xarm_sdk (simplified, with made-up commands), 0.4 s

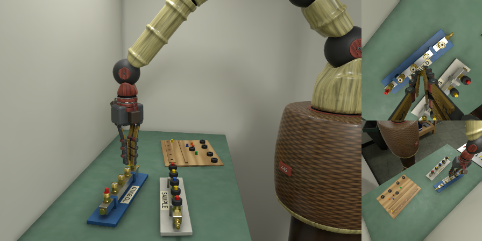R 676 -168 970, -1 0 -100, -89 -46 1, 8. Base. Camera 771 769 1333, -27 -93 -24, -96 27 3
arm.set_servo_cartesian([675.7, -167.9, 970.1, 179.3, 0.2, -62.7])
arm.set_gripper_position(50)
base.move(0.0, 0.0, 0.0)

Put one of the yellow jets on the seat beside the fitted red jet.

arm.set_servo_cartesian([723.5, -105.0, 962.0, 179.8, 0.4, -59.4])
arm.set_gripper_position(37)
base.move(0.0, -0.2, 0.0)
